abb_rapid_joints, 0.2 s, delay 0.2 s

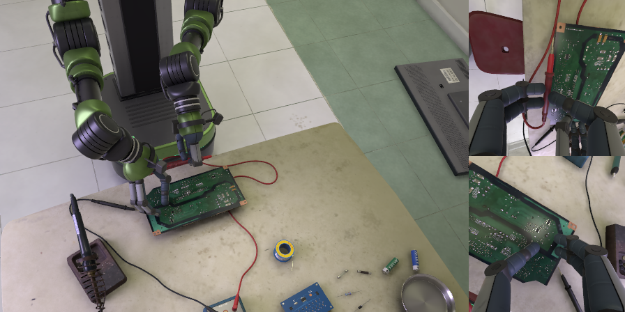R joints 3 34 70 39 -97 45, 754 -164 42, 58 13 -80, 54 -81 25, 23, tips 0 -20 145, 12 19 147, -12 19 147. L joints -29 24 86 156 57 34, 671 -57 46, 30 -10 -95, 95 0 30, 3, tips 0 10 128, 12 -10 130, -12 -10 130. Torso joints 500. Camera 1222 -239 971, -48 27 -84, 37 92 8
T_ROB_R: MoveAbsJ [2.9,33.9,70.5,39.0,-97.4,44.8], vmax, fine, tool0;
T_ROB_R: g_MoveTo 22.5;
T_ROB_R: Set_thumb [0.0,-20.3,145.4];
T_ROB_R: Set_index [11.5,19.3,146.9];
T_ROB_R: Set_middle [-11.5,19.3,146.9];
T_ROB_L: MoveAbsJ [-29.3,24.1,86.2,155.6,57.4,33.9], vmax, fine, tool0;
T_ROB_L: g_MoveTo 3.3;
T_ROB_L: Set_thumb [0.0,10.2,128.5];
T_ROB_L: Set_index [11.5,-10.3,130.1];
T_ROB_L: Set_middle [-11.5,-10.1,130.2];
Set_torso [499.6];

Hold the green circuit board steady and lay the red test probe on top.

T_ROB_R: MoveAbsJ [2.8,33.8,69.7,38.5,-96.9,44.5], vmax, fine, tool0;
T_ROB_R: g_MoveTo 31.4;
T_ROB_R: Set_thumb [0.0,-30.0,147.7];
T_ROB_R: Set_index [11.5,19.2,146.9];
T_ROB_R: Set_middle [-11.5,19.2,146.9];
T_ROB_L: MoveAbsJ [-30.8,17.0,89.7,141.1,38.0,40.3], vmax, fine, tool0;
T_ROB_L: g_MoveTo 0.0;
T_ROB_L: Set_thumb [0.0,7.5,127.1];
T_ROB_L: Set_index [11.5,-7.9,128.8];
T_ROB_L: Set_middle [-11.5,-7.2,128.6];
